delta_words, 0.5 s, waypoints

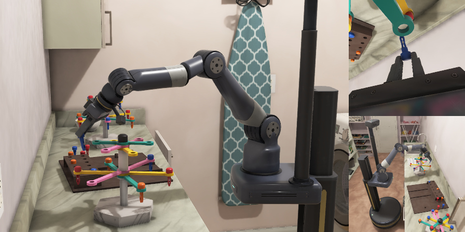R -304 356 1543, -62 77 16, -26 0 -97, 21. Base. Camera 633, 0 19 98, 100 0 0

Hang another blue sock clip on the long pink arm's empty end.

R right 32 down 11 near 141 tipaway 3 cw 7 tipleft 8 close 21
